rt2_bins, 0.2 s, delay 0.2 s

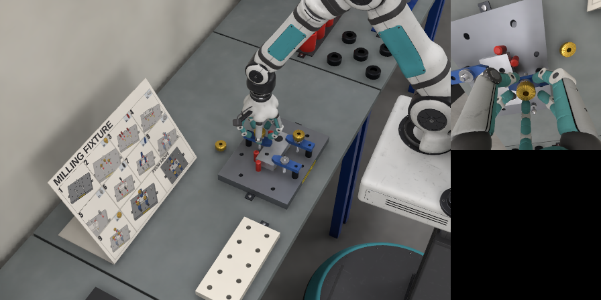R 510 11 100, 0 -1 -100, 34 -94 1, 47, tips 0 -32 147, 30 -10 146, 18 25 146, -19 26 146, -31 -10 147. Base. Camera 18 1176 1497, 30 -58 -76, -90 -44 -2

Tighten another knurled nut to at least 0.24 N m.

0 127 128 128 128 128 206 178 128 128 128 128 128 128 128 128 128 128 128 128 128 128 128 128 128 128
